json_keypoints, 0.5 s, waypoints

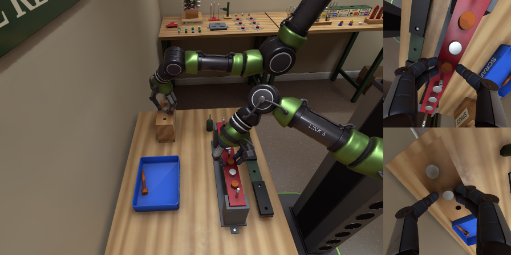R 639 -249 126, 0 0 -100, -91 40 0, 32, tips 0 -25 145, 12 24 147, -12 24 146. L 404 47 139, 0 0 -100, 96 28 0, 32, tips 0 25 145, 12 -24 146, -12 -24 146. Base. Camera 513 455 684, 2 -72 -69, -100 1 -3
{"right": {"points": [639.7, -249.6, 245.8, 663.1, -259.8, 125.7, 615.8, -238.9, 125.9], "thumb": [0.0, -25.0, 145.4], "index": [11.5, 23.9, 146.8], "middle": [-11.5, 23.6, 146.4]}, "left": {"points": [403.9, 46.5, 259.4, 428.3, 54.3, 139.3, 378.7, 39.7, 139.4], "thumb": [0.0, 24.9, 145.2], "index": [11.5, -24.0, 146.4], "middle": [-11.5, -23.6, 146.4]}, "base": [0.0, 0.0, 0.000]}

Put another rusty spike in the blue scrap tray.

{"right": {"points": [639.3, -249.2, 245.7, 655.6, -256.3, 125.7, 623.3, -242.1, 125.7], "thumb": [0.0, -15.2, 145.5], "index": [11.5, 14.8, 146.8], "middle": [-11.5, 15.5, 146.4]}, "left": {"points": [403.6, 47.7, 259.3, 420.2, 51.8, 139.3, 386.9, 42.1, 139.3], "thumb": [0.0, 15.1, 145.3], "index": [11.5, -13.6, 146.6], "middle": [-11.5, -15.5, 146.5]}, "base": [-0.2, -0.5, 0.000]}
